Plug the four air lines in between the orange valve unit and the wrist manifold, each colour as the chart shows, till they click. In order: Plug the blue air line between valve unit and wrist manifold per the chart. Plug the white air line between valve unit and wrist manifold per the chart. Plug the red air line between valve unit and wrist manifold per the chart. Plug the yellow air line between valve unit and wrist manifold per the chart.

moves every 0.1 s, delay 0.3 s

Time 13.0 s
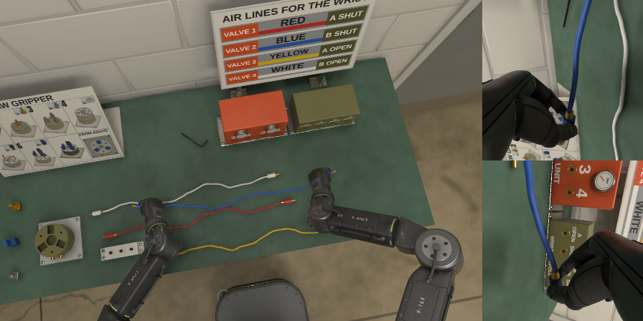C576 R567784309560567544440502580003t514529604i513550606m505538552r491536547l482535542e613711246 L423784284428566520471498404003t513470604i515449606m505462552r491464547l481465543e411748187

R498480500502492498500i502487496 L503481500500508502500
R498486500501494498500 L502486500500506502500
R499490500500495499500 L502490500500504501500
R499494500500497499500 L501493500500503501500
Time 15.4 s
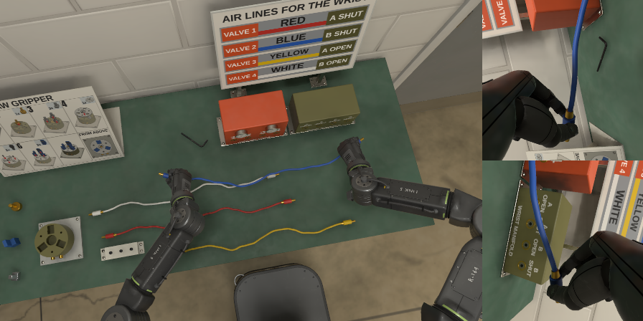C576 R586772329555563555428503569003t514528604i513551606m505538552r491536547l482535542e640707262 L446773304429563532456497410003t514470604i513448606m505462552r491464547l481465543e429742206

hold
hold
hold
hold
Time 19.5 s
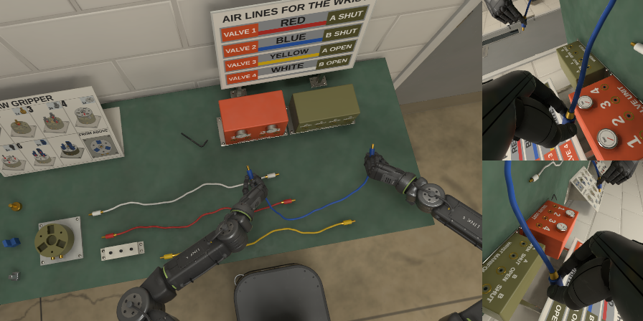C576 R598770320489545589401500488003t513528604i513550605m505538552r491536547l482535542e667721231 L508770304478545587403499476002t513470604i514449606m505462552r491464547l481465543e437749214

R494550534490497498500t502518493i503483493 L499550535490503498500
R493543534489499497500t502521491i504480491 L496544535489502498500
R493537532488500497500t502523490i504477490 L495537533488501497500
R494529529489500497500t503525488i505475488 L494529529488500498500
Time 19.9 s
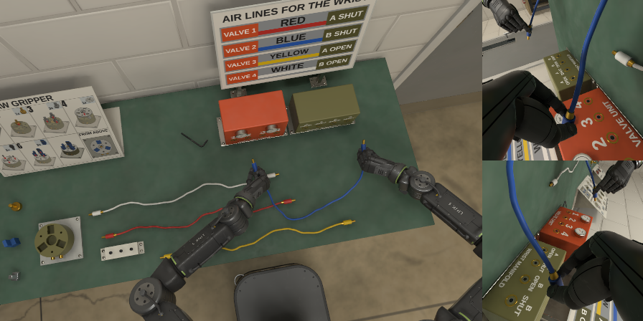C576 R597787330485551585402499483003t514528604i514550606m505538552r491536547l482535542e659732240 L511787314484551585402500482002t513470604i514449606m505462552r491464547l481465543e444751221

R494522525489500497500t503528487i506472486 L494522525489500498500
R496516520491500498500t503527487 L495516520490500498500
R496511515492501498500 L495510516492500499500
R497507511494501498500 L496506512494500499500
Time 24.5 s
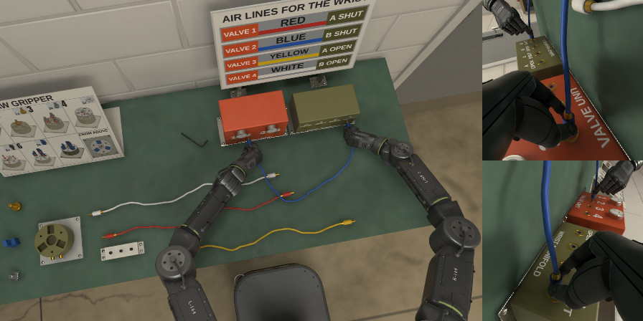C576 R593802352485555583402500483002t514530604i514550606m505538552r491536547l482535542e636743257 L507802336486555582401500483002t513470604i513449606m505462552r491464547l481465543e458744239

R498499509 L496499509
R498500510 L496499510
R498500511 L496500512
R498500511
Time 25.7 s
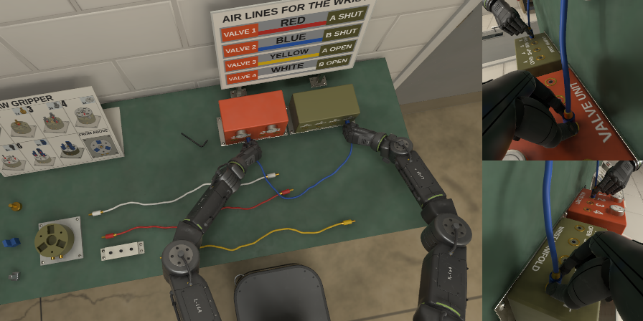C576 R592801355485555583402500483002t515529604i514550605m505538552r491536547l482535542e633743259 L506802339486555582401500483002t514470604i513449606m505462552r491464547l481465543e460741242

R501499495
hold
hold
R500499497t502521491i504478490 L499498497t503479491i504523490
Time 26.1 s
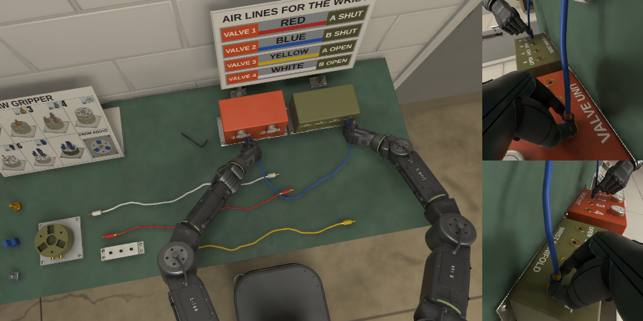C576 R593802354485554583401499483002t513529604i513550605m505538552r491536547l482535542e635743257 L506802339486555582401500483002t513470604i513449606m505462552r491464547l481465543e458742240

R500497497t501507498i501492498 Lt501492498i501508498
R501491492499500499500t500499500i501500500 L500492492t500501500i499500500
R502484485t500499500i500501500 L501485484498499500500i499499500
R501474475497502499500t500498500i500501500 L499475473497497500500t500502499i500499499e477514476
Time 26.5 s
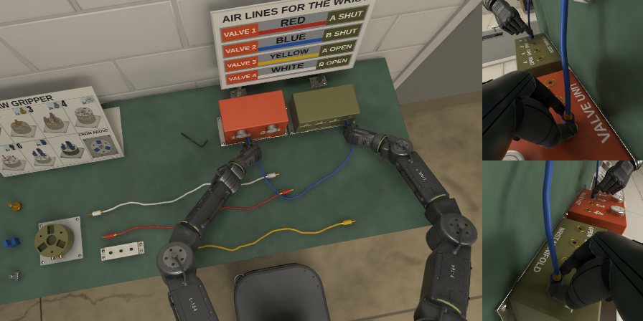C576 R593802354485554583401499483002t513529604i513551605m505538552r491536547l482535542e635743257 L506802339486555582401500483003t513470604i514449606m505462552r491464547l481465543e458742240

R498468467496505499500t500497500i500502500 L494469465496494499500t500503500i500498500e472518467
R491466464494510499500t500493500i500506500m500499504r500499503l500499501 L482466461495489499500t500508500i500494500m500501504r500501503l500501503e470520461
R483468463494515499500t500492500i500507499m500499503l500499504 L469467462495484499500t500509501i500494500m500501503
R477474467494519500500m500499507r500499506 L458472466495479500500m500501506r500502506l501502504
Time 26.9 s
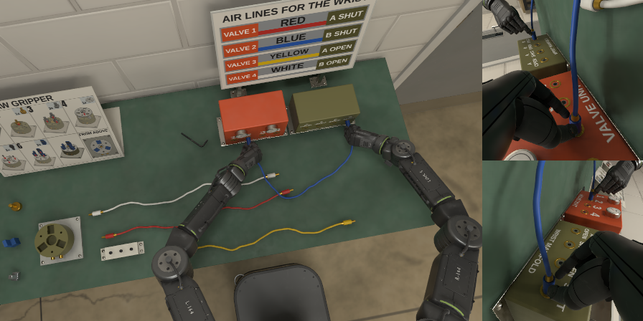C576 R593796348488556582401500485006t513527604i513553606m505538552r491536547l482535542e644737254 L506796332484557580402500481006t513472604i513446606m505462552r491464547l481465543e452746233

R475479471495522500500i499503500m500499506r500499504l501499505 L453478470496477500500m500500505r500500503l500501502
R477484477495523500500i499501500m500500505r500500503 L451484474496476499500m500500505r500500503l501502503
R479488481495523499500m500500503r500500502e476457522 L451489477496475499500m500500502e489503481
R479492483495523499500r500500502l500500502e472469521 L451491480496475499500m500500502r500500502e488502479
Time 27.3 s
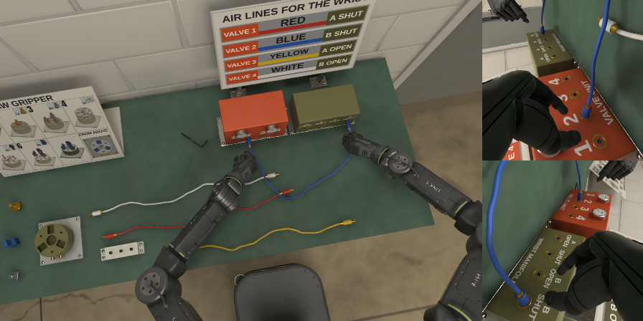C576 R587787338503561579400500503016t513519604i513560605m505536559r491534552l482533547e649719255 L495787321470562573407499462017t513481605i513441606m505463559r491466552l482467547e443751221

R478494485496523499500 L452493481497475499500l500500501e490501481
R476495486496523499500 L452494483497475499500r500500501
R476496487496523499500r500499501 L452496484497475499500l500499501
R475496488496523499500 L453497485497475499500r500501501
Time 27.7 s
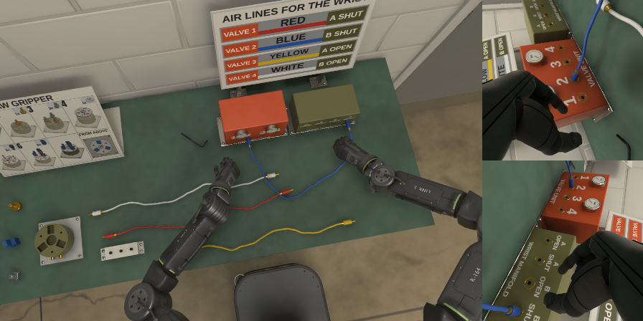C576 R581784333519565574403500525016t513519604i512560605m505536562r491534555l482533550e642707261 L480784315455565561419498442017t513481605i513440606m505463561r491466554l482468549e438751213

R475497489497523499500 L454498485498476499500
R476497490497523500500 L455498486498476498500
R477499490497523500500e459501516 L456499487498475498500
R478499491497523501500e459502514 L457500489498475498500
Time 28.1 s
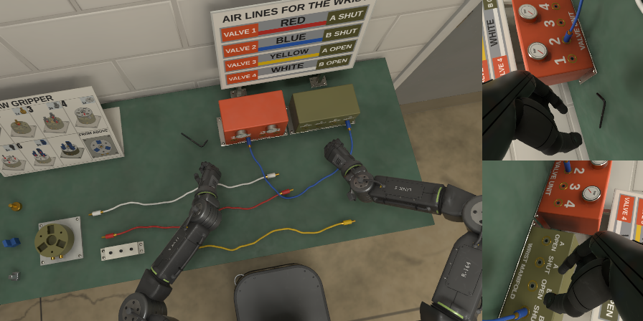C576 R574783329537567564413502548016t513519604i512560605m505536562r491534556l482533550e631704267 L465783310441567545437497423017t513481605i513440606m505463562r491466555l482467550e436751209

R478500492498523500500 L460500490498475499500
R480501493498523500500 L463502490498475499500
R482502494499522500500 L466502491499476499500
R486503495499520501500 L473504493499479499500
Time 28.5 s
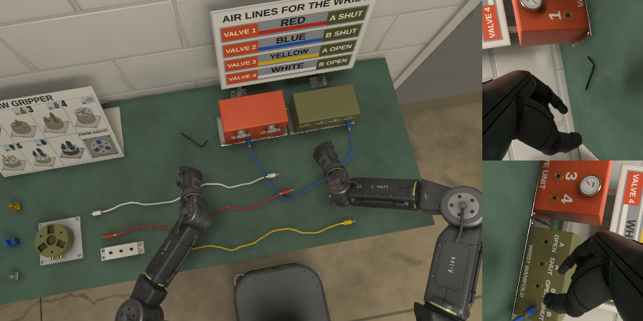C576 R568782326551570550428504569016t513519604i512560605m505536562r491533556l482533550e619705272 L450783306433569527459496409017t513481605i513440606m505463562r491466555l482467550e434751207

R490504496499517501500 L481504495499482499500e507501509
R494504497499513501500 L489504497499486500500
R497504498500509500500 L495503499500489500500
R499503498500506500500
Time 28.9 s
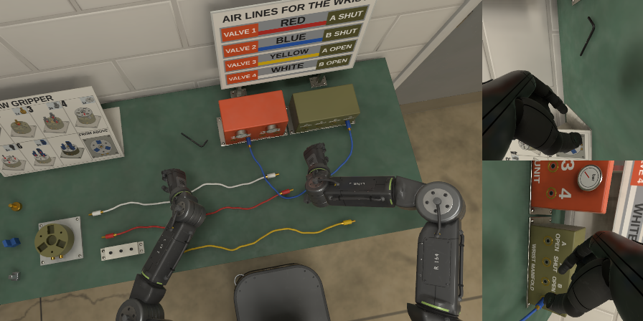C576 R562783324562571534448505585016t513519604i512560605m505536562r491533556l482533550e609708275 L438784303430571507486495401017t513481605i513440606m505463562r491466555l482467550e436752208

L500500499
hold
hold
hold
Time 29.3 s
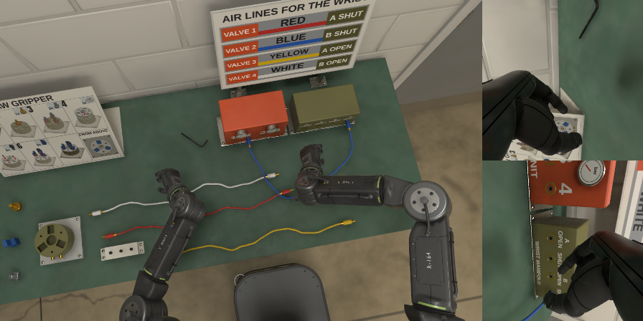C576 R561785324565571528455505589016t513519604i512560605m505536562r491533556l482533550e605710275 L437785302430571500495495400017t513481605i513440606m505463562r491466555l482467550e437752210

hold
R502499500
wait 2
R502500500
hold
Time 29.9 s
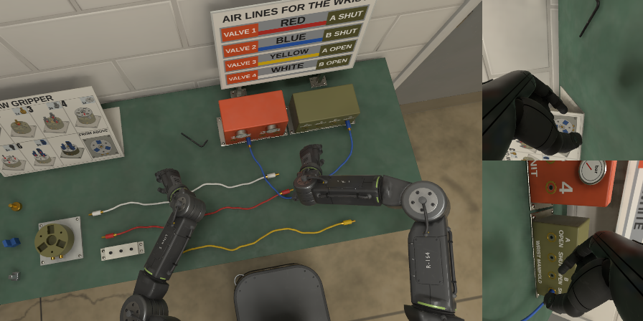C576 R561785324565571528456505589016t513519604i512560605m505536562r491533556l482533550e605710275 L437785302429571500495495400017t513481605i513440606m505463562r491466555l482467550e437752210

hold
R501499499
hold
B498506500
B494516500
B490528500
L496500496500500500500 B486539501
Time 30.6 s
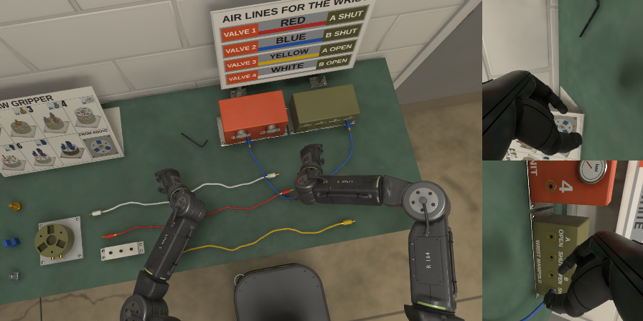C576 R561785324565571528456505589016t513519604i512560605m505536562r491533556l482533550e605710275 L436785302429571500495495400017t513481605i513440606m505463562r491466555l482467550e437752209

B483548501
B480555501
B478560501
B477562501
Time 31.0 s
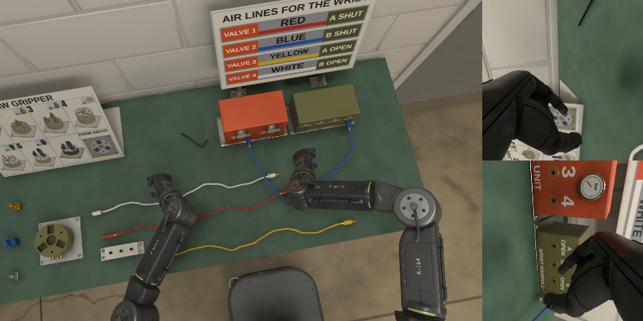C576 R550785318564571528455505589016t513519604i512560605m505536562r491533556l482533550e591710267 L426785296429571499495495400017t513481605i513440606m505463562r491466555l482467550e423752201

B478562500
B479558500
B481553501
B483545501
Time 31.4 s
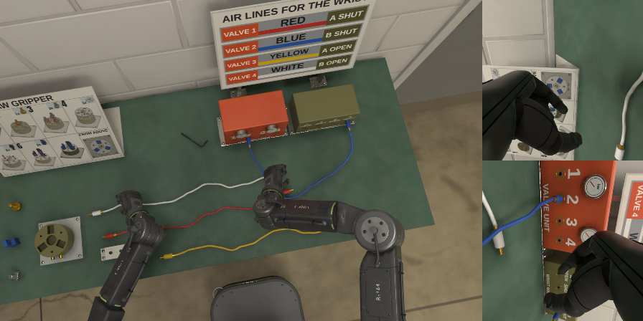C576 R527785304565571528455505589016t513519604i512560605m505536562r491533556l482533550e568710254 L402785282429571499495494400017t513481605i513440606m505463562r491466555l482467550e400752188

B487536501
B491525500
B496513500
L503499501
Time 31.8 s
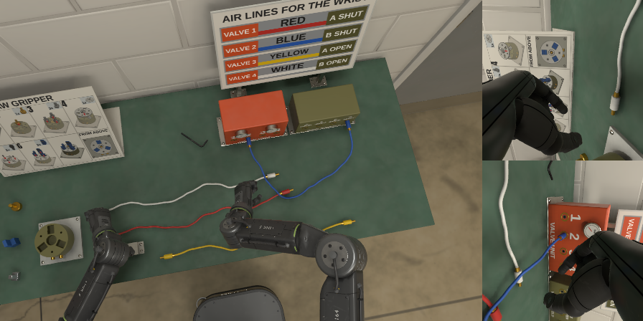C576 R507784293565571528455505589016t513519604i512560605m505536562r491533556l482533550e551710244 L382785271429571499496495400017t513481605i513440606m505463562r491466555l482467550e383752178

hold
hold
hold
hold
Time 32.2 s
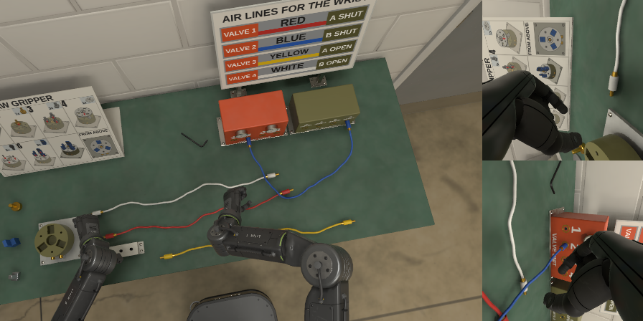C576 R503785291565571528455505589016t513519604i512560605m505536562r491533556l482533550e548710242 L378785269429571499496494400017t513481605i513440606m505463562r491466555l482467550e380753176

hold
hold
hold
hold
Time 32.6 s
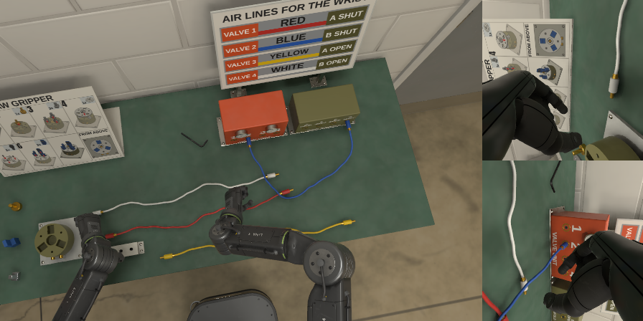C576 R503785291565571528455505589016t513519604i512560605m505536562r491533556l482533550e548710242 L378785268429571499496494400017t513481605i513440606m505463562r491466555l482467550e380752176

hold
hold
L500506504
L501514510
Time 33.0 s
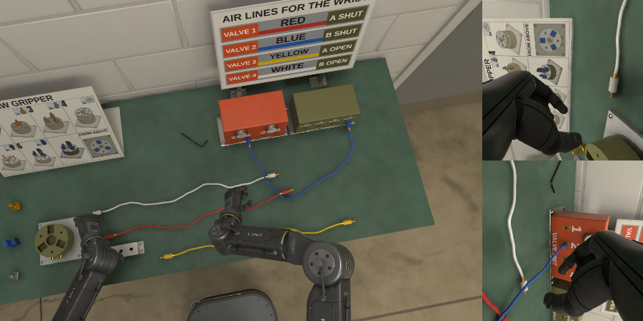C576 R503785291565571528455505589016t513519604i512560605m505536562r491533556l482533550e548710242 L379785269429571499496494400017t513481605i513440606m505463562r491466555l482467550e380752176

L501524518
L501531523
L501533524
L501532523
